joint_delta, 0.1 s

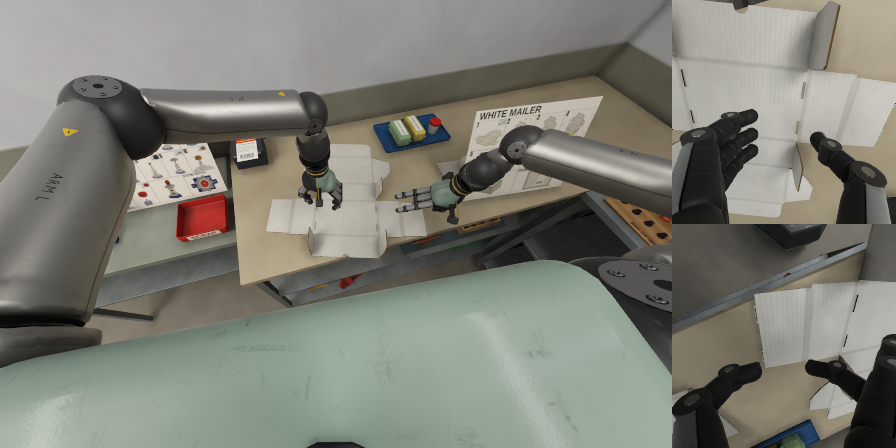R joints 50 79 -69 113 -60 -9 39, 443 -371 74, 18 20 -96, 17 96 24, 44, tips 0 -32 130, 23 102 129, 0 30 130, -23 102 129. L joints 91 3 -109 81 -69 4 68, 518 -45 102, 1 -4 -100, 20 98 -3, 60, tips 0 40 144, 23 -38 146, 0 -38 146, -23 -38 146. Torso joints 838. Base. Head -11 62. Camera 118 -15 695, 46 -9 -88, -18 -98 0

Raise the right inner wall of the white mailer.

R484492489484525491484501t500499500i500500500m500501500r500500500 L467447457439529496494501t500500500i500500500m500500500r500500500 T503 B500500500
